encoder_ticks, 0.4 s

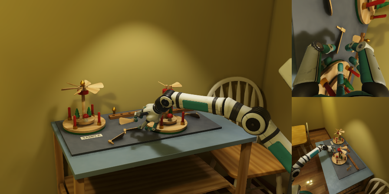R joints -46 40 53 -15 44 81, 669 575 75, 60 37 -71, 76 -54 36, 52, tips 0 -34 146, 32 -10 146, 20 28 146, -20 28 147, -33 -11 146. Torso joints 310. Base. Camera -910 898 772, 92 -20 -33, -20 -98 2
1521,2505,2655,1878,2544,2966,52,0,-34,146,32,-10,146,20,28,146,-20,28,147,-33,-11,146,310,0,0,2048

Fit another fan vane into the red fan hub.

1526,2580,2569,1890,2560,2952,39,0,-27,146,26,-8,146,16,23,146,-15,21,147,-28,-9,146,310,0,0,2048
